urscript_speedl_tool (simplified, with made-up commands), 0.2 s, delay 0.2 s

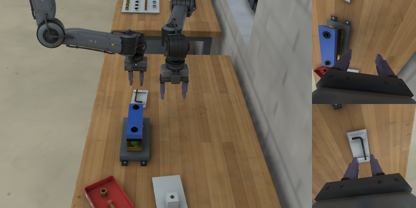R -69 872 1270, 0 100 1, -100 0 6, 36. L 81 768 1040, 0 100 0, 100 0 9, 72. Base. Camera 963, 1 62 79, 100 -2 0

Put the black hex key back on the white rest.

right: speedl(in_tool([-0.001, 0.001, -0.074, 0.01, 0.02, 0.00]), a=5)
right: rq_move(23)
left: speedl(in_tool([0.000, 0.000, 0.000, 0.00, 0.00, 0.00]), a=5)
left: rq_move(0)
set_base([0.000, 0.000, 0.00])
